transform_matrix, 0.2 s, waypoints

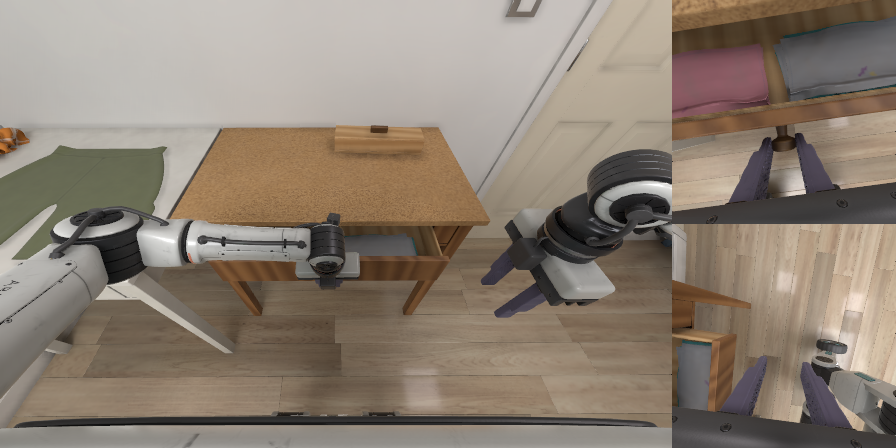R 324 -295 883, 0 0 -100, -100 0 0, 50. L 431 17 722, 23 0 -97, 1 -100 0, 33. Base. Head 0 50. Camera 145 0 1300, 64 0 -77, 0 -100 0
right matrix: 0.003 -1.000 0.004 0.324 -1.000 -0.003 0.001 -0.295 -0.001 -0.004 -1.000 0.883; gripper: 0.050
left matrix: 0.972 0.009 0.233 0.431 0.008 -1.000 0.003 0.017 0.233 -0.001 -0.973 0.722; gripper: 0.033
base: 0.000 0.000 0.000
head: -0.001 0.874

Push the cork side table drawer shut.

right matrix: 0.003 -1.000 0.002 0.325 -1.000 -0.003 0.001 -0.295 -0.001 -0.002 -1.000 0.883
left matrix: 0.966 0.009 0.258 0.462 0.009 -1.000 0.002 0.017 0.258 0.000 -0.966 0.722; gripper: 0.000
head: 0.002 0.873
